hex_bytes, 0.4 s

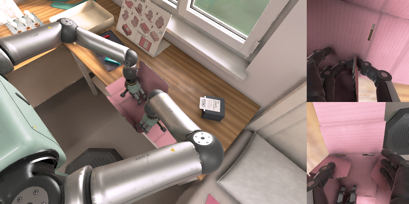R 19 859 355, 1 99 14, -74 10 -67, 100, tips 0 -60 145, 23 57 146, 0 58 147, -23 57 147. L -96 896 545, 0 100 1, -79 -1 61, 0, tips 0 4 144, 23 -62 146, 0 -11 143, -23 -65 146. Base. Camera 1696, 3 87 49, 100 -3 0

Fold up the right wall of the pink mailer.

B7592575DAD575379734D80080080080080080080080080080080B8018047F17FC800800800FFF800800800800800800800800800800800800800800800
